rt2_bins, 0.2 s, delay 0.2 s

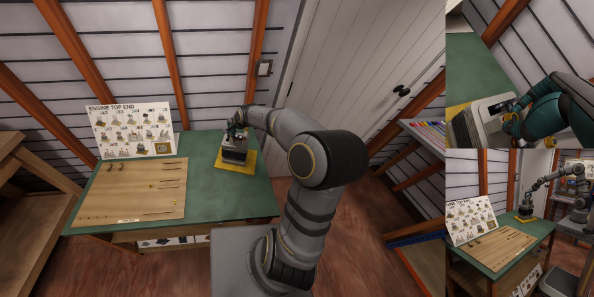R 543 79 229, 0 0 -100, 97 23 0, 6, tips 13 26 105, 13 51 105, 5 37 59. Base. Camera 17 154 746, 65 -4 -76, -6 -100 0

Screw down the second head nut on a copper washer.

0 128 128 128 128 128 128 244 122 131 128 133 125 128 128 128 128 128 128 128
